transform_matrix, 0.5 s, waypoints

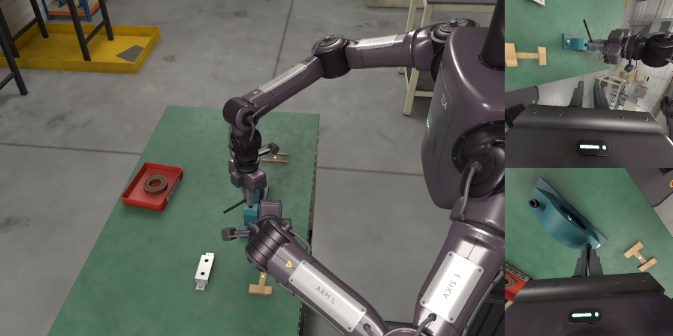R 550 -139 119, 1 0 -100, -72 69 -1, 5. L 461 39 242, 9 -81 -58, 4 -58 81, 18. Base. Camera 354 808 1076, 14 -74 -66, -99 -15 -4
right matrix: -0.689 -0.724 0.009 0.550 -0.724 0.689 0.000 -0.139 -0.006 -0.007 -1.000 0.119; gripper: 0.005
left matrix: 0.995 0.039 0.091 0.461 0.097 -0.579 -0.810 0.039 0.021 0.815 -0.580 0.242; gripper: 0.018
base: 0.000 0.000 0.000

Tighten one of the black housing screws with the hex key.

right matrix: -0.981 0.193 0.005 0.551 0.193 0.981 -0.006 -0.145 -0.006 -0.005 -1.000 0.118; gripper: 0.000
left matrix: 0.995 0.039 0.091 0.461 0.096 -0.579 -0.809 0.038 0.021 0.814 -0.580 0.242
